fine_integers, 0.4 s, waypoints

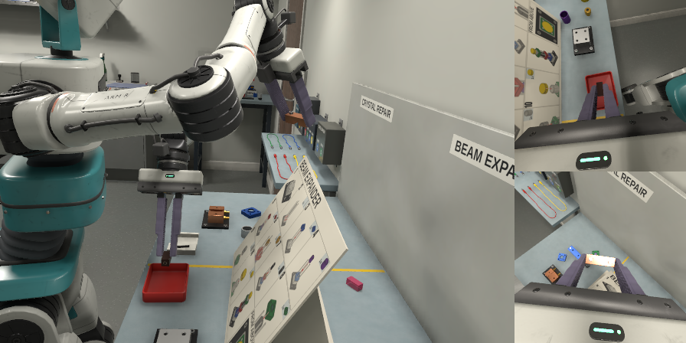R 564 -123 345, 52 22 -83, 39 -92 0, 67. L 265 -210 83, -11 -46 -88, -97 24 0, 15. Base. Camera 208 -932 497, 30 90 -31, 95 -30 6
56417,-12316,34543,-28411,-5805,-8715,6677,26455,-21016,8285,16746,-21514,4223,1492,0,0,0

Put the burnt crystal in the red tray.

56392,-12318,34622,-28405,-5803,-8737,5674,26337,-21108,5222,16769,-21504,4218,959,0,0,0
